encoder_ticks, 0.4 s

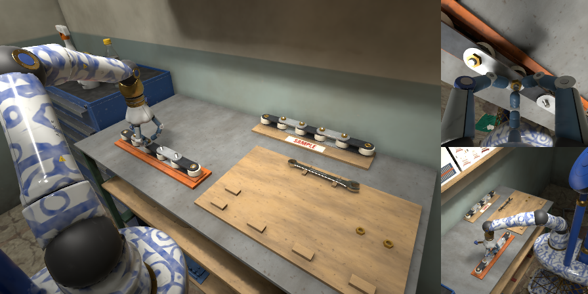R joints -79 43 -53 89 36 66 103, 421 355 60, 1 0 -100, 10 -100 0, 25, tips 0 -20 132, 19 11 133, -17 11 133. Torso joints 474. Base. Camera 29 -343 542, 61 54 -58, 62 -78 -7
1148,2535,1449,3066,2461,2796,3221,25,0,-20,132,19,11,133,-17,11,133,474,0,0,2048

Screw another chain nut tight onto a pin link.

1222,2485,1575,3068,2366,2758,2770,25,0,-21,132,18,10,132,-18,10,133,474,0,0,2048
